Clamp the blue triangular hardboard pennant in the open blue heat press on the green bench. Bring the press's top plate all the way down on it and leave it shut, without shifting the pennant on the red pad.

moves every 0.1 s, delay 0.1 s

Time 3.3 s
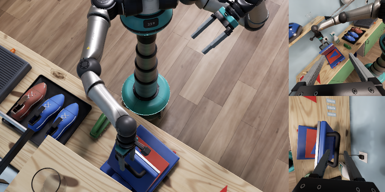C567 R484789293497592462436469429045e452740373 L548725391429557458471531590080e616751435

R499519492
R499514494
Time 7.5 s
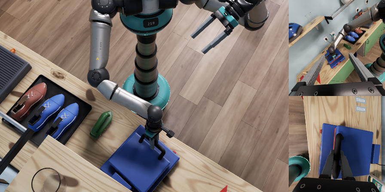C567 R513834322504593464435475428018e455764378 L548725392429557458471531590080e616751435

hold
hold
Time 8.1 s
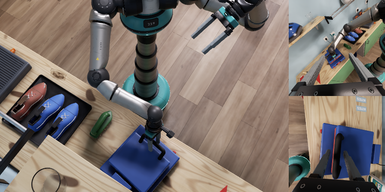C567 R513834322504594465435476428044e454764378 L549725391429557458471531590080e616751435

R498473511
R498466514500500500521
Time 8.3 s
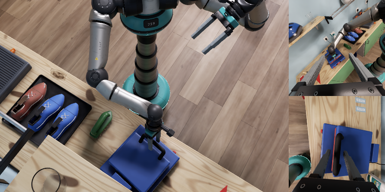C567 R513829324504594465435476428050e452761377 L549725391429557458471531590080e616751435

R497461516
R497459519500500500522
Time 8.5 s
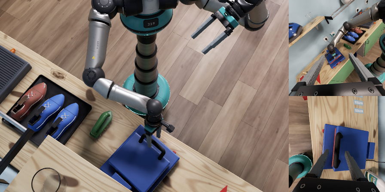C567 R513821327504593465435475428063e448758377 L549725391429557458471531591080e616751435

R496461520
R496466519
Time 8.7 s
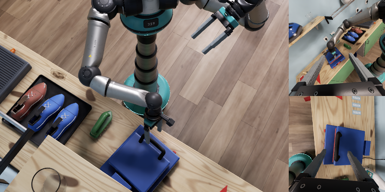C567 R512812331504593464435475428080e445755377 L549725391429557458471531591080e616751435

R497474515
R498482512e495488499
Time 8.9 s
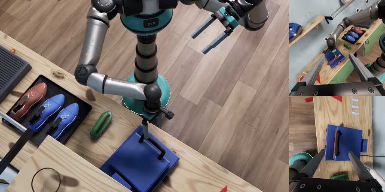C567 R511805335504593464435475428080e444752377 L548725391429557458471531591080e616751435

R498491506
hold
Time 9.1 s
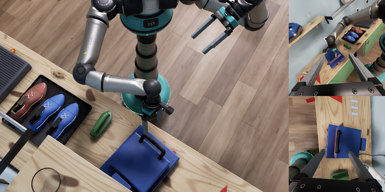C567 R510802337504593464435475428080e443750376 L549725391429557458471531591080e616751435

R500501500
hold
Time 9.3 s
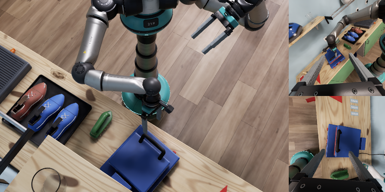C567 R510801337504593465435476428080e443750376 L548725391429557458471531590080e616751435

hold
hold
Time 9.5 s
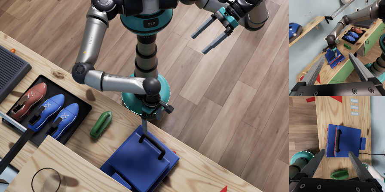C567 R510802337504593465435476428080e443750376 L549725391429557458471531591080e616751435

hold
hold
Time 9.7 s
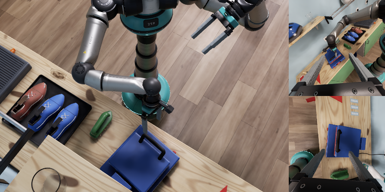C567 R510802338504593465435476428080e443750376 L548725391429557458471531590080e616751435

hold
hold
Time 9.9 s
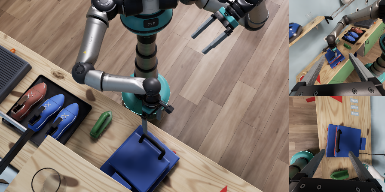C567 R510802337504594465435476428080e443750376 L549725391429557458471531590080e616751435

done
